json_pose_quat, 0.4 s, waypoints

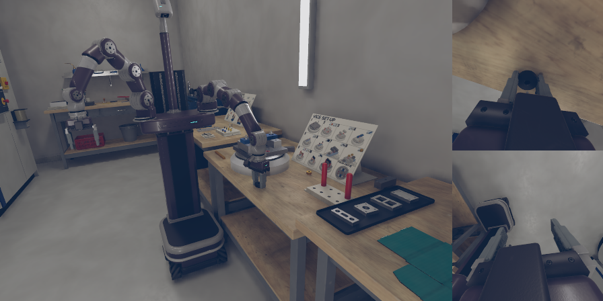R 270 -480 254, 0 0 -100, 0 -100 0, 94. L 590 246 16, 0 0 -100, 96 27 0, 38. Base. Camera 1553 -272 537, -89 34 -30, 37 93 -6
{"right": {"position": [0.270, -0.480, 0.254], "rotation": [0.001, -1.000, 0.000, 0.001], "gripper": 0.094}, "left": {"position": [0.590, 0.246, 0.016], "rotation": [0.002, -0.606, -0.796, 0.000], "gripper": 0.038}, "base": [0.000, 0.000, 0.000]}

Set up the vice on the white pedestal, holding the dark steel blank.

{"right": {"position": [0.269, -0.480, 0.254], "rotation": [0.000, -1.000, 0.000, 0.000]}, "left": {"position": [0.589, 0.246, 0.023], "rotation": [0.003, -0.606, -0.796, 0.000], "gripper": 0.028}}
